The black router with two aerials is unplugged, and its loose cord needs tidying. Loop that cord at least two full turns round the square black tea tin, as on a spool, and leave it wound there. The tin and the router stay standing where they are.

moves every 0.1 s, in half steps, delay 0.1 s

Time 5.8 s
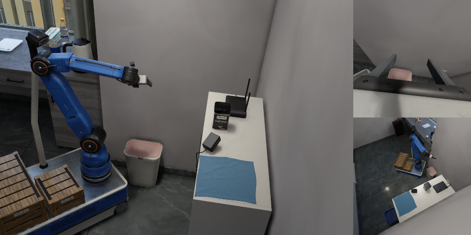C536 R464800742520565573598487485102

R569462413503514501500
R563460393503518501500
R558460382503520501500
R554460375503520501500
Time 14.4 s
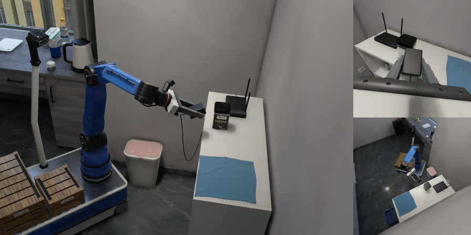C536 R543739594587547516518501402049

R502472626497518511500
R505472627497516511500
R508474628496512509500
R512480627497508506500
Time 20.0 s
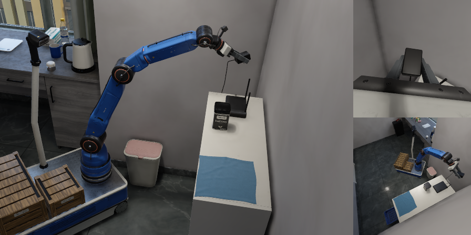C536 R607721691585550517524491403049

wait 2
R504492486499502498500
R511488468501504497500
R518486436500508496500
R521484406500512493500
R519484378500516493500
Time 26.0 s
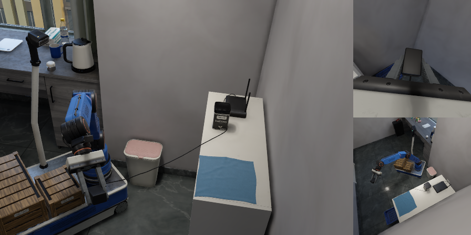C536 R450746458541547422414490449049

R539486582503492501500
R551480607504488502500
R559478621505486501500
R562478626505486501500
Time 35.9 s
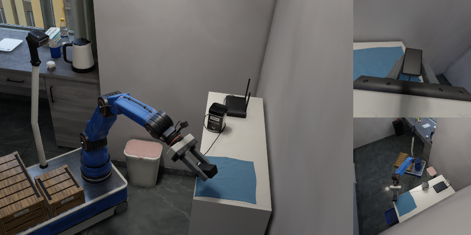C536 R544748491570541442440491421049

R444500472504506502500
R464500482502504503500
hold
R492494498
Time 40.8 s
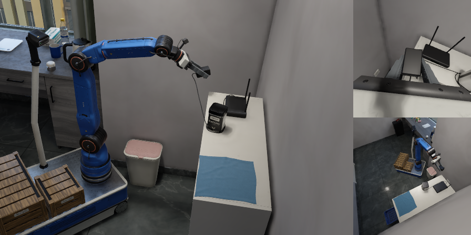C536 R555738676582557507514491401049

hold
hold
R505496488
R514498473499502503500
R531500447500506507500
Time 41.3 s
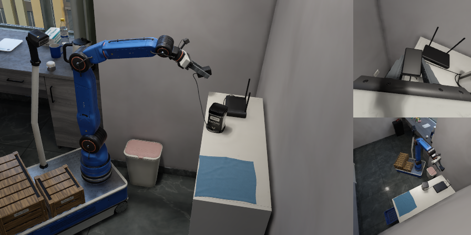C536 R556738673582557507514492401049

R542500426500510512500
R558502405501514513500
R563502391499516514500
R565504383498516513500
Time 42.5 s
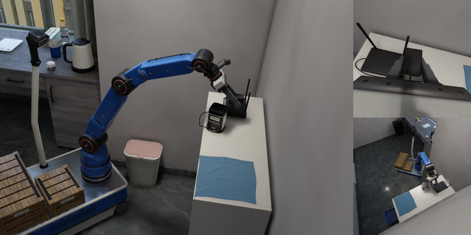C536 R593743614569571489492493401049

R564492411495508475500
R549486406494508474500
R534482401494508474500
R513480395493510476500
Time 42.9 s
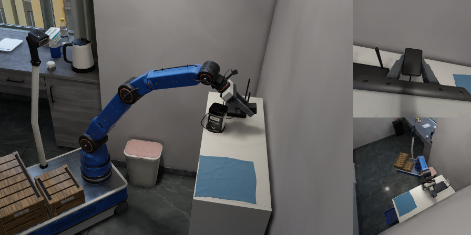C536 R606742592580558483485492402049

R494478395495512480500
R475482394496514486500
R461488398497514490500
R448496403497514495500
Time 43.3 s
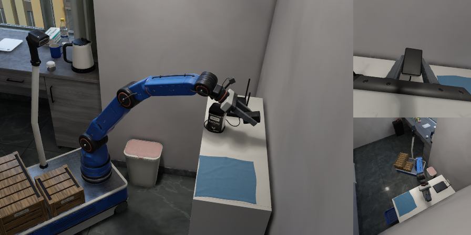C536 R603740571583549475476491403049

R437500412501514497500
R430512425502514499500
R424520438503514498500
R417528458504514495500
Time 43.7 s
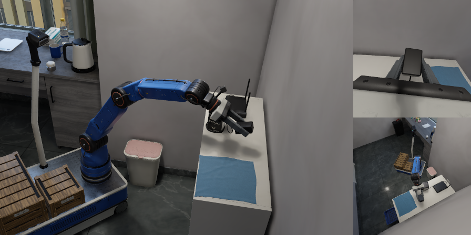C536 R592742557582548468468492406049

R418536474505512492500
R424540489504510491500
R431544501502508492500
R441544514501506490500
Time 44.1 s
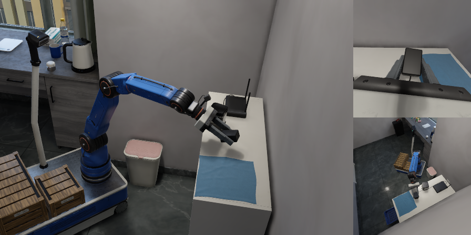C536 R577750552582544463460497408049

R453542523501504490500
R467538522500502493500
R479534515
R487522510
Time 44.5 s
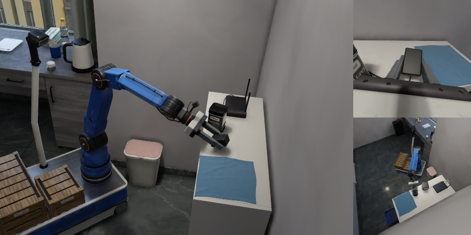C536 R568760556584538461458500409049

R494512506500500500500
R498502504
hold
hold
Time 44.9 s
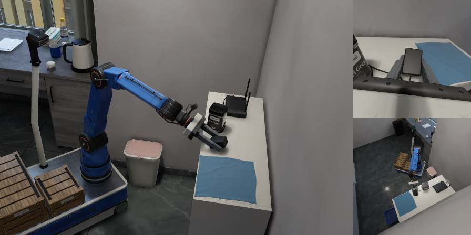C536 R568762557584538461458500409049

R497494499500500500530
hold
hold
hold
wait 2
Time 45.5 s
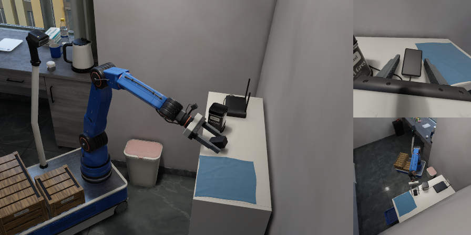C536 R568762557584538461458500409079

R497496502
R489492504
R480484509
R464472514
R450464522
R437458528
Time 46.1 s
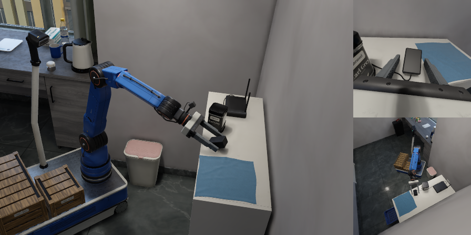C536 R565760558584538461458500409079

R431454536500500500505
R430454543501500502500
R434456553503500505514
R440462568504500507500
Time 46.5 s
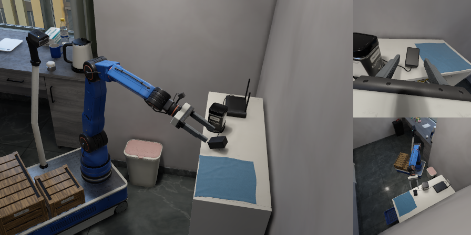C536 R552752565584538461458500409079

R447466580505500509518
R462474590505498509500
R481480590505496509504
R503488589504494507500
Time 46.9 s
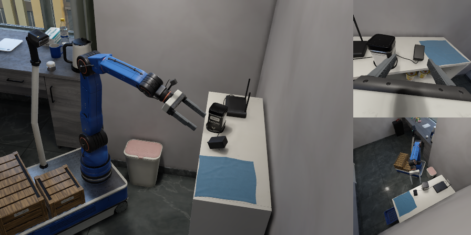C536 R542746580582543462458500409103

R518492587502494503500
R527498577501492502500
R527498565501492502503
R522498545500494500500
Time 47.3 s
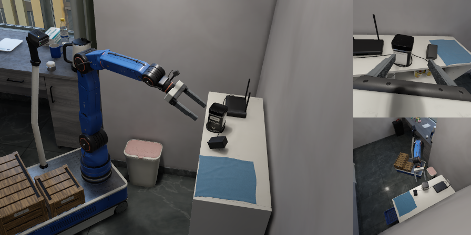C536 R545745597582546466462500408107

R514496531500496500500
R505494516
R500496504500498500500
R497496499
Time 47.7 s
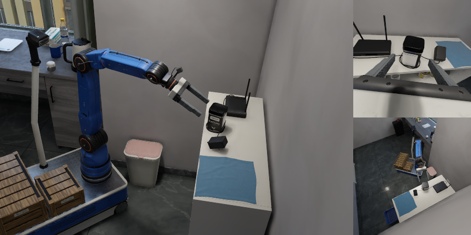C536 R548745604582547468464500407110

hold
hold
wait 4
R507500496
R520508491500502500500
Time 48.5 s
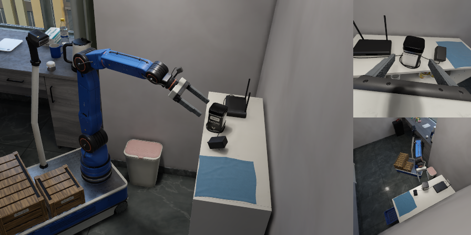C536 R548745604583547469465500406110

R541520483500504500500
R555528479500506500500
R563534477500508500500
R563534477
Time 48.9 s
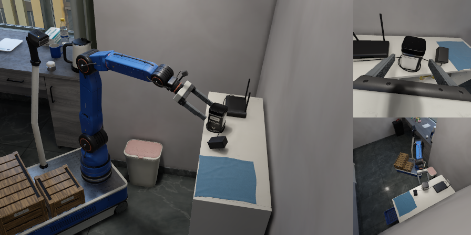C536 R556750601582547467462500407110

R554528477499504498500
R544522481
R530514487
R518506492
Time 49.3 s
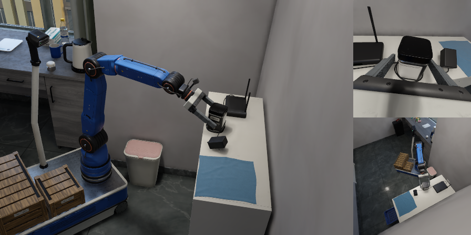C536 R568757596581547464459500409110

R507500496
hold
hold
R496494500502500499495
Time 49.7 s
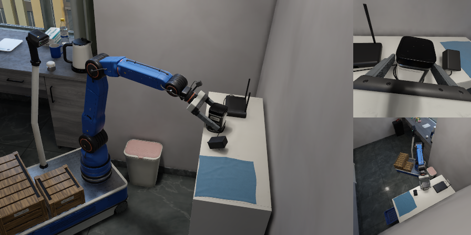C536 R571758595581547464459500409110

hold
hold
R498496501500500500495
hold
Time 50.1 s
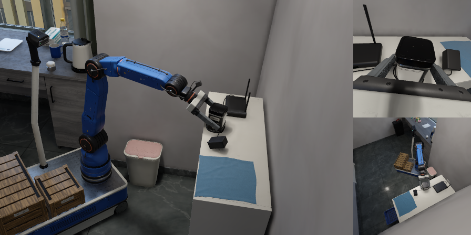C536 R571758595581547464459501409100

R497496499500500500495
hold
R496494500500500500495
hold
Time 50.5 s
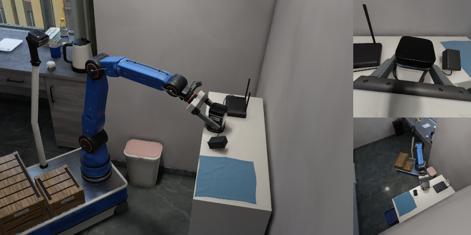C536 R571758595581547464459501409090

R498494501500500500495
hold
R498496501500500500495
hold
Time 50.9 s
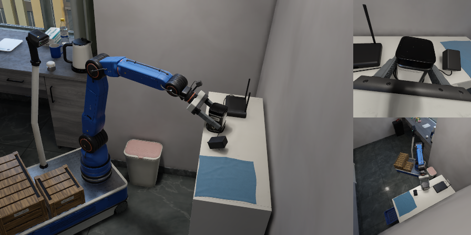C536 R571758595581547464459501409080

R496496500499500498495
hold
R496494500500500500495
hold
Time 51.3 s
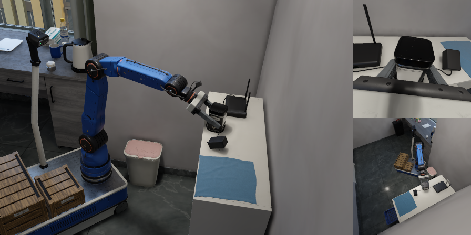C536 R571758595581547464459500409074

hold
hold
R498494501500500500495
hold
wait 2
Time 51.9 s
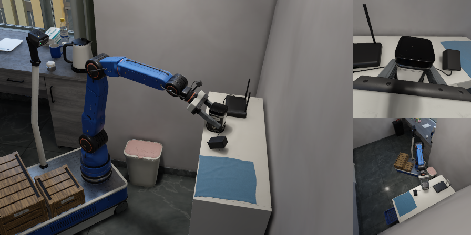C536 R571758595581547464459500409073

hold
R496494500
hold
hold
R497494502
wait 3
R498494501
R499494503499498498500
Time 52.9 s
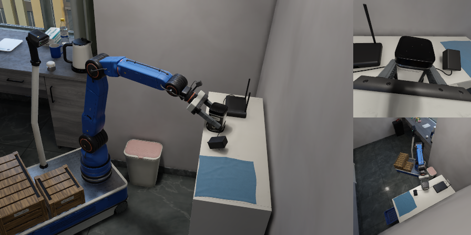C536 R571758595581547464459500409073

R503496505499492498500
R505496509500486500500
R509496511500480500500
R513496513499478498500
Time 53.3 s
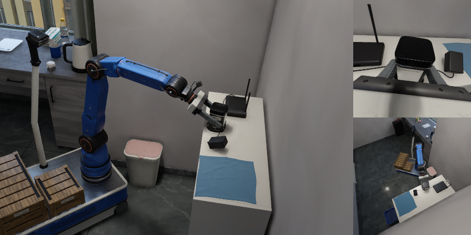C536 R572758597583547471467500406073

R511496514500478500500
R511496514500478500500
R511496514500478500500
R510496513500480500500
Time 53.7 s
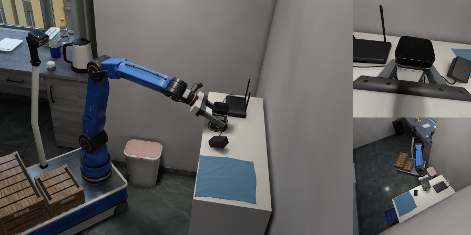C536 R575758600587547484482500402073

R508496509500484500500
R503496505500490500500
R500496504
R498496504500498500500
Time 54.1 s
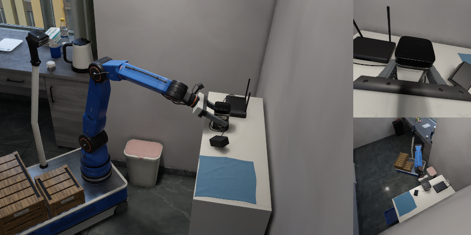C536 R577758601588547491490500401073

hold
hold
R497496499500500500526
hold
hold
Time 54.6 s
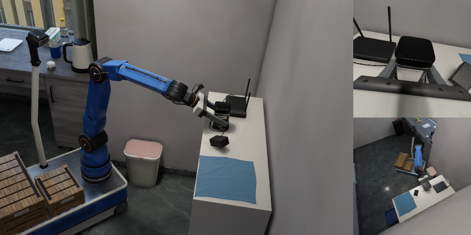C536 R577758601588547491490500400073

hold
hold
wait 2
R489490502
R479486503
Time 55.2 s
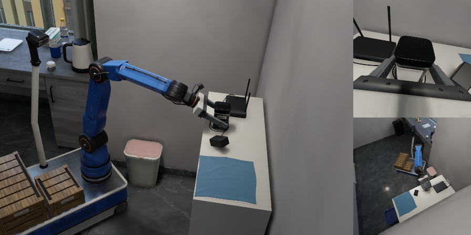C536 R577758601588547491490500400099

R461476504
R447468505
R434462506
R425458507500500500503
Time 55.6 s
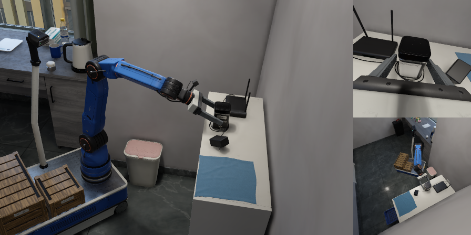C536 R569754602588546491490500400099

R419454504499504503500
R414452500501506506511
R410452497502510511500
R404452491504514514509
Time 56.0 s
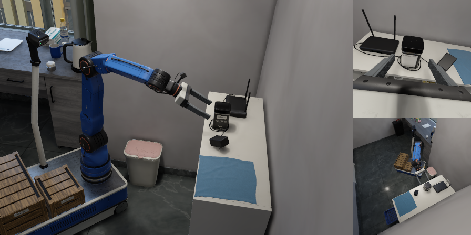C536 R551745602586549488486500401110

R401448489503518517500
R401450486504520519506
R409454487504520519500
R419462489505516516503
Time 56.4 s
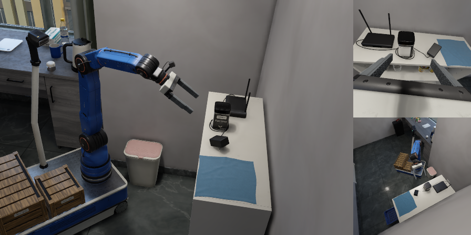C536 R533736600579558480475501403125

R442470492503512512500
R462478495500508507500
R480490498500504504500
R490494499
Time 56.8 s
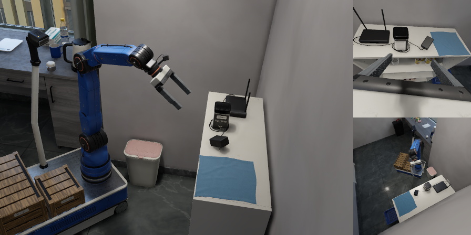C536 R523732599573564475468500405128

hold
hold
hold
hold
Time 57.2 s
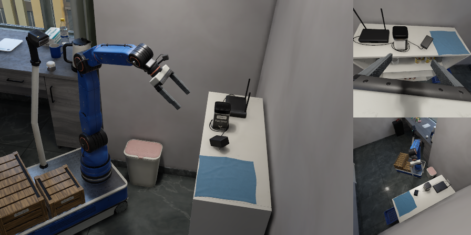C536 R523732599573564475468500405128

hold
hold
hold
hold
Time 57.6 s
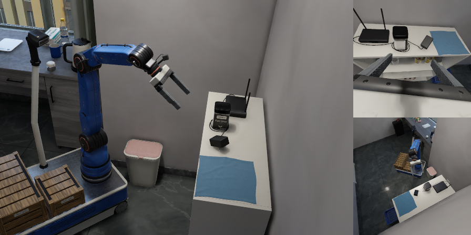C536 R523732599573564475468500405128

hold
hold
hold
hold
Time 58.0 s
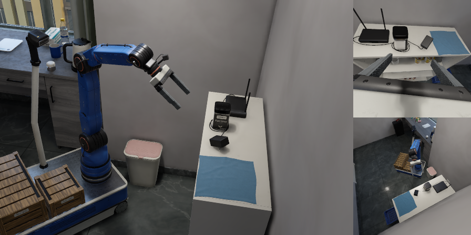C536 R523732599573564475468500405128

done
